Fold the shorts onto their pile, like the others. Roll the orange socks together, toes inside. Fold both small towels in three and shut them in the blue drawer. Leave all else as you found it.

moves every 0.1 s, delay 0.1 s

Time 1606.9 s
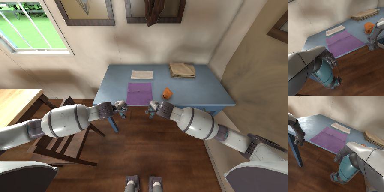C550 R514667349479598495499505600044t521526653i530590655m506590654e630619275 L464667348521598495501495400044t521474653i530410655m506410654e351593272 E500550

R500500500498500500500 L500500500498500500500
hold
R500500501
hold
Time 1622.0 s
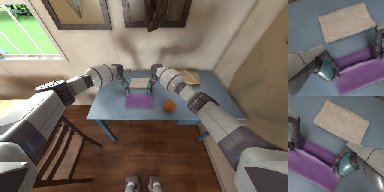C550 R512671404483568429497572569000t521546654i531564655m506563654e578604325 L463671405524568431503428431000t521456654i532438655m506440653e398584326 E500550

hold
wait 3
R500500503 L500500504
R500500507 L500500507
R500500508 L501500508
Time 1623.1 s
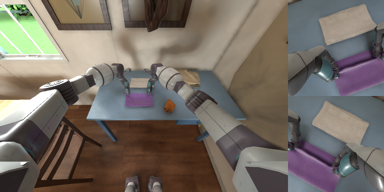C550 R512672407483568428497572569000t521546654i531564655m506563653e575602327 L463672408524568430503428431000t520457654i530438655m506440653e402584328 E500550

R501497497t501503499i500502499m500503501 L500497498t501493498m500495501
R501497497t501499500i500504499m500506501 L500497497t501495499i500489501m500492501
R500497497t501499500m500503500 L501497496t502494499i500493499m500498501
R500497497t501495500i500505499m500505500 L500497497t502500499i500491496m500496500
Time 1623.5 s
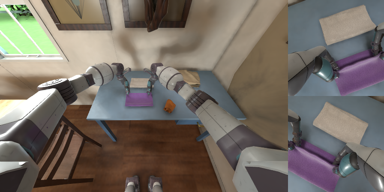C550 R512670407483568429497572569001t521548653i530569655m505568655e577602327 L463670407524568431503428431001t520453653i530432656m506433654e400583328 E500550

R500496498t500498500i500502500m500501500 L499496499t501499499i500495497m500501500
R500497502t500495500i500503500m500503500 L499496502t500504500i500493499m500497500
R500497507t500498500e497493505 L500496507501500500500t499506500i500499501m500496500
R500495513501500501500t500495500i500504500m500505500e493489508 L501495513t499509501i500499502m500493500
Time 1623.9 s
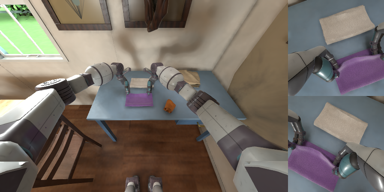C550 R512669406483568429497572569008t522544653i530573654m505572654e578603327 L463669407524568431504428431005t522452653i530424653m506430655e399583328 E500550

R500494517502500500500t500499500i500501500m500502500e491488509 L500495517502500500500t500505501i500502501m500496500
R500493517502500500500t500496500i500504500m500504500 L501493517t500506500i500498500m500495500
R499493513503500500500t500498500i500501500m500501500 L500493513503501500500t500502500i500501500m500499500
R500490508505500500500t500495500i500505500m500505500 L500490507505501500500t500505500i500496500m500496500
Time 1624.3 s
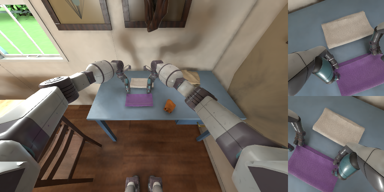C550 R512667412482569430497571570015t522540653i530576654m505576654e574598330 L463667413524569432503429429016t521460653i530423654m506424655e404581330 E500550

R500483504508500500500t500498500i500501500m500501500 L500483504508501501500t500502500i500499500m500499500
R501479499511501500500t500496500i500504500m500504500 L500479500511501501500t500505500i500495500m500495500
R500476497513502501500t500499500i500501500m500501500 L500476498513501500500t500501500i500499500m500499500
R501473497515502501500t500495500i500505500m500505500 L499472497515501500500t500504500i500496500m500496500
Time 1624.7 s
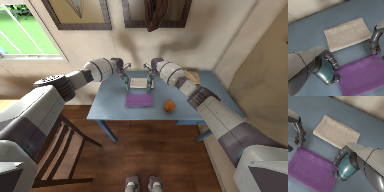C550 R512661415482576437497564577022t521537653i530579654m505579654e580598328 L463661415523576439503437423023t521464653i530420654m506421655e398578328 E500550

R500472497516502501500t500493500i500507500m500507500 L499472497516501500500t500506500i500494500m500494500e463485484
R500475496516501501500t500491500i500509500m500509500 L500475496516501500500t500509500i500491500m500491500
R500478495515501501500 L500479495515501500500
R500483492513500501500 L500482492514501500500
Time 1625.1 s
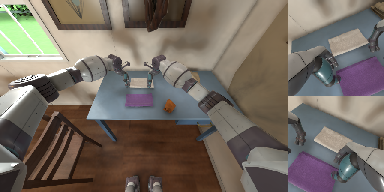C550 R512651414480588456498545589037t521530653i530586654m505587654e593601323 L463651415521587456502455411036t521470653i530414655m506414655e384573322 E500550

R500485489512500501500 L500484489513501499500
R500487483511500500500e525504484 L500487482511500499500
R501489477511500500500e526505481 L500489476511500500500
R500489471511500500500e527506478 L500489469511500500500
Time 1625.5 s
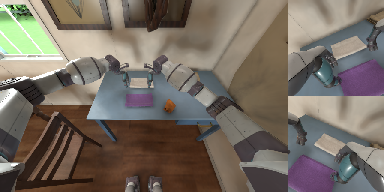C550 R512645410480594472498528596043t521527653i530590654m505590654e603603316 L463645411521594473501472404044t521474653i530410655m506410655e373571315 E500550

R501491465510500501500 L501491464511500499500
R500493461510500500500 L501493460510500499500
R501495463509500500500 L501495461509500500500
R500497475506500500500 L500496475e485498484
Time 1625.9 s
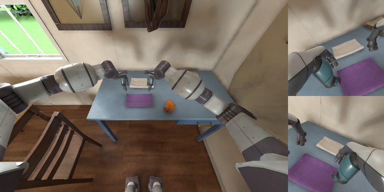C550 R512641398479597488499512599043t521526653i530590654m505590654e613606307 L463641398521597489501488401044t521474653i530410655m506410655e362571305 E500550

L500499490502500500500
L500501501
hold
hold
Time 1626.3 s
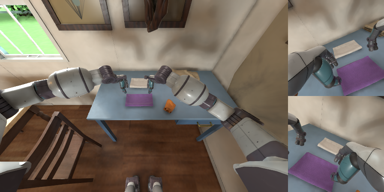C550 R512640392479598494499506600043t521526653i530590654m505590654e617608303 L463640392521598494502494400044t521474653i530410655m506410655e359571300 E500550

R515499496501500500500
R531500492503500500500
R542502489505500500500e537491473
R541503488506500500500
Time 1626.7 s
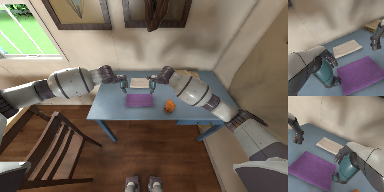C550 R516640391479598494499506600043t521526653i530590654m505590654e622607299 L463640391521598494501493400044t521474653i530410655m506410655e359571300 E500550

R540503487506500499500
R539504486506500499500
R539504485506500499500
R539506484506500499500
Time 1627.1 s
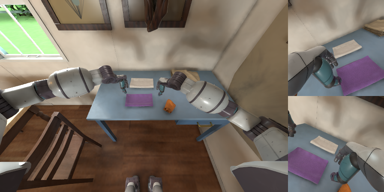C550 R534641386480598503499496600043t521526653i530590654m505590654e636603287 L463640391521598494501493400044t521474653i530410655m506410655e359571300 E500550

R540506483507500499500
R540507482507500499500e532480461
R540506482508500500500
R540507481508500499500
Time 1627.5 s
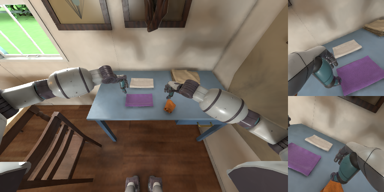C550 R550643380482598513498487599043t521526653i530590654m505590654e649598272 L463640391521598494501493400044t521474653i530410655m506410655e359571300 E500550

R540509479508500499500
R541509477508500499500
R542509475509501499500
R543512472509501499500
